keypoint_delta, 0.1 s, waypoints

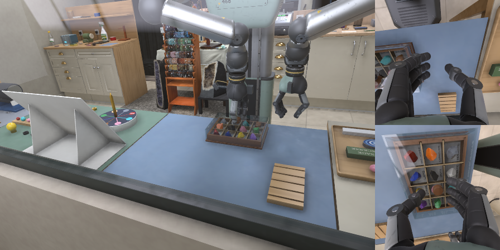R 158 419 875, 2 99 11, 42 -11 90, 45, tips 0 -35 144, 23 27 146, 0 28 147, -23 27 147. L 350 410 841, -1 100 1, 82 1 -57, 30, tips 0 25 145, 23 -23 146, 0 -23 147, -23 -23 146. Base. Camera 1310, -4 45 89, 100 9 0

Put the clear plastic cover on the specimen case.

R470442505505500507500500497t500505501i500500500m500500500r500500500 L500499501497500502504500497t500500500i500500500m500501500r500500500 B500500500
